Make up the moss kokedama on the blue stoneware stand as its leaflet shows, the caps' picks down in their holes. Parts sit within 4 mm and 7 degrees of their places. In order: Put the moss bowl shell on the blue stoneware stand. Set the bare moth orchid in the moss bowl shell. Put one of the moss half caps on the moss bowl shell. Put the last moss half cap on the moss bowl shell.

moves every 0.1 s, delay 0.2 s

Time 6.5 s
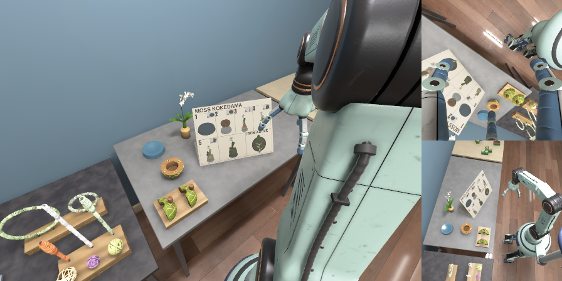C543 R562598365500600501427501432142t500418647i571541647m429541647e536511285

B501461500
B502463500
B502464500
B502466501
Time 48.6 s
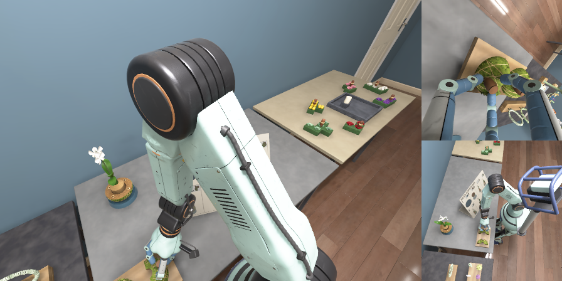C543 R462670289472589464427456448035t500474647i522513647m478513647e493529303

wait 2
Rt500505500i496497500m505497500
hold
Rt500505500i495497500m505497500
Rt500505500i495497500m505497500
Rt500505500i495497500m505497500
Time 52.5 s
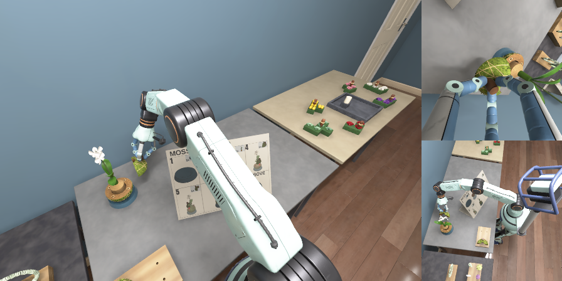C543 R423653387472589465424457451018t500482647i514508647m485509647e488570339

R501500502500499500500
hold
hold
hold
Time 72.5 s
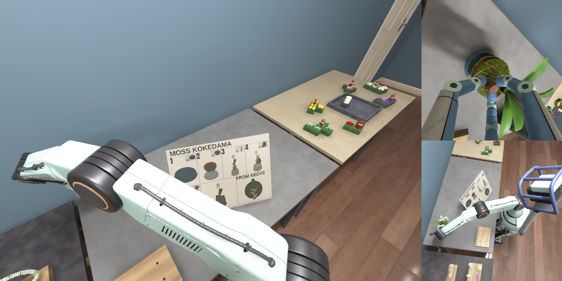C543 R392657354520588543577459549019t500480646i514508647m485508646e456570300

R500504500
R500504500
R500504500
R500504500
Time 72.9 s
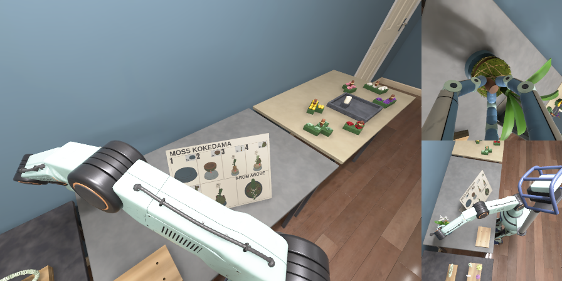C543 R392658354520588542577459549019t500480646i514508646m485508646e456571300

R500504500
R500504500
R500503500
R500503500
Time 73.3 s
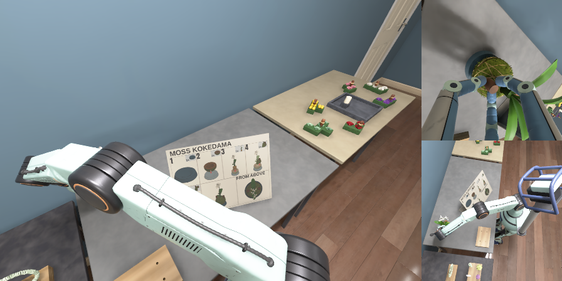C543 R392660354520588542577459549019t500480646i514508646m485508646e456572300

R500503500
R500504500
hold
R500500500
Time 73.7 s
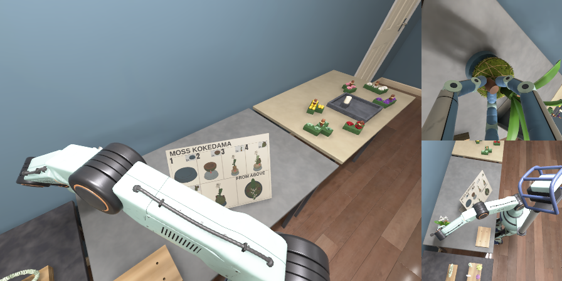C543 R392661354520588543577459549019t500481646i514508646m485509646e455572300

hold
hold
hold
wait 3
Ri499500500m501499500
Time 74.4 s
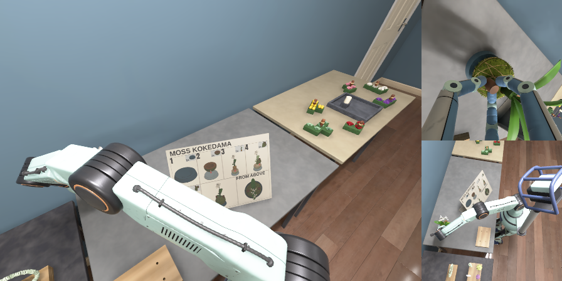C543 R392661354520588543577459549019t500480646i515508647m485509646e455572300

Rt500499500i501500500m499500500
Rt500497500i502501500m498501500
Rt500495500i504502500m496503500
Rt500492500i509506500m491505500
Rt500494500i508505500m489506501
Rm489506501
Rm492504501
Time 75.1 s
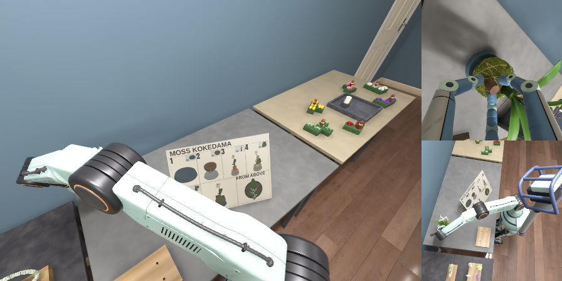C543 R392661354520588543577459549029t500475646i519511647m482511645e455572300

R499497499
R497493497m501499500
R494486494m503498500
R492480492m504498500
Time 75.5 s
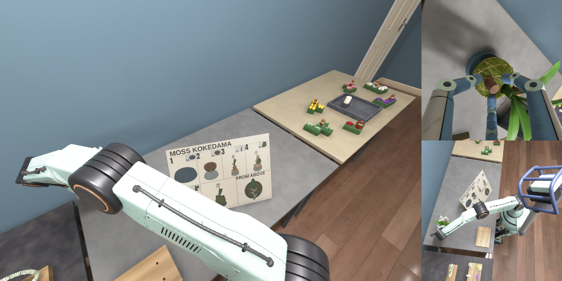C543 R392660353520588543577459549044t500472646i524514647m471517647e455572300

R490475490
R488471489
R486468489501500499500
R484467489
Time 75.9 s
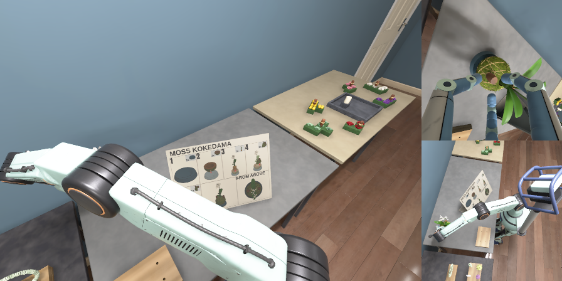C543 R388651350520588542577459549041t500472646i524514647m475514646e455571298

R486470489
R488475491
R491481493
R495490496
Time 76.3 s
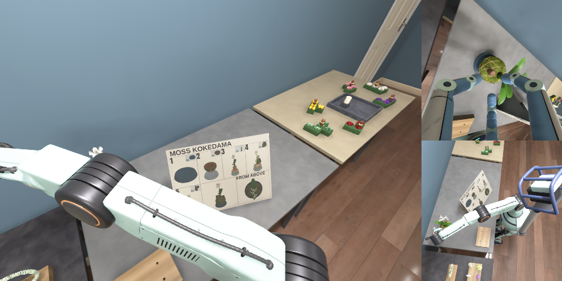C543 R382637345520588543577458549040t500472646i524514647m475514646e453573294

R498496499500500500500
R500499500
hold
hold
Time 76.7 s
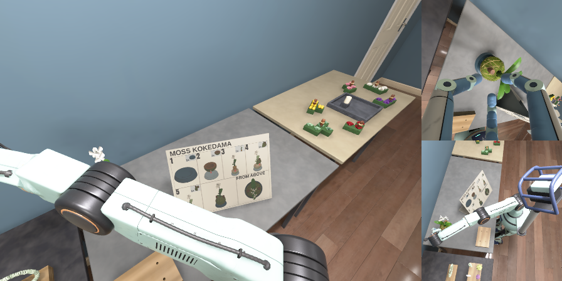C543 R380633343520588543577459549040t500472646i524514647m475514646e451578293

hold
hold
hold
hold
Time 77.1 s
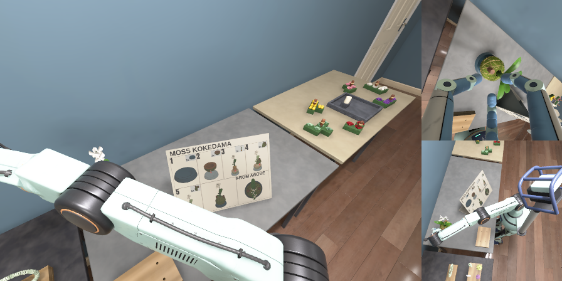C543 R380633343520588543577458549040t500472646i524514647m475514646e451577293

hold
hold
hold
hold
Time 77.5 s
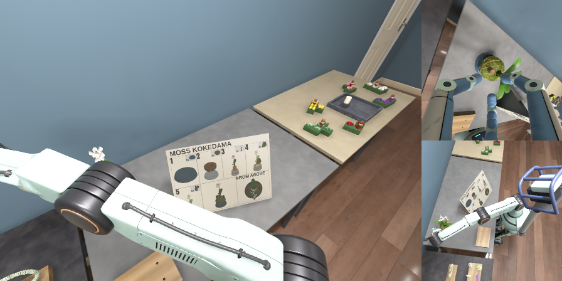C543 R380633343520588543577458549040t500472646i524514647m475514646e451577293

done
